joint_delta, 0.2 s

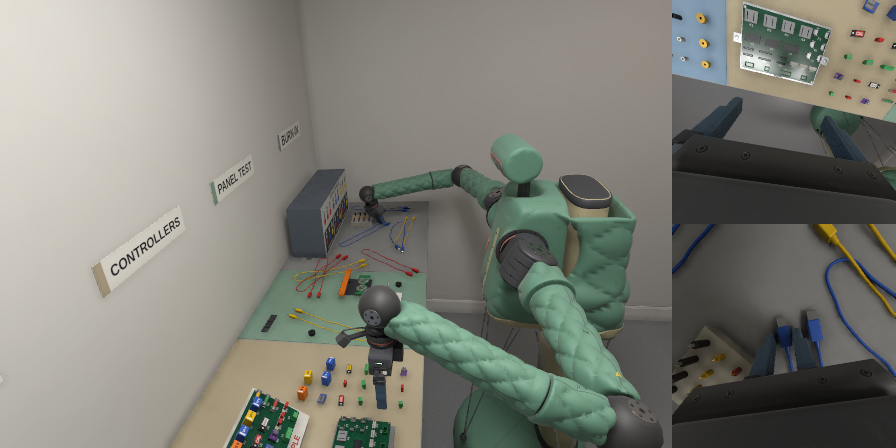R joints 66 79 -72 95 69 -104 140, 639 -742 17, -25 -35 -90, -81 59 0, 24. L joints 115 102 -91 116 -85 113 -165, 456 698 256, 0 0 -100, 0 -100 0, 110. Torso joints 573. Base. Camera 342 1438 987, 23 -89 -40, -97 -20 -10

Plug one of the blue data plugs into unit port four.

R500500500500500500500476 B500500500
